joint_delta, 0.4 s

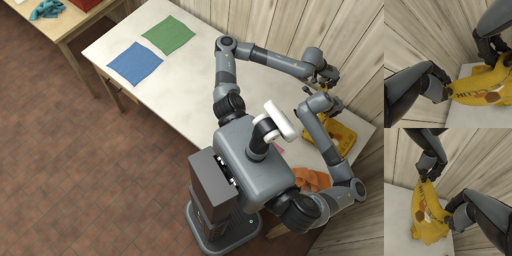R joints 59 17 -58 112 22 -111 83, 512 85 1114, 7 0 -100, 99 -9 7, 2, tips 15 43 120, 25 61 125, 6 62 125, -13 55 121. L joints 53 80 -51 121 67 -52 34, 595 194 1113, 7 -3 -100, -89 44 -7, 2, tips 17 -42 122, 25 -60 125, 6 -60 126, -13 -52 121. Torso joints 737. Base. Camera -250 -219 2230, 16 41 -90, 89 -45 -4

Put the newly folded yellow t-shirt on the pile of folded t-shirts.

R588435456403556459637499t506527485i498478491m500486494r500499500 L517491510420646525285498t505470483i498523489m500513493r500500500 B500500500
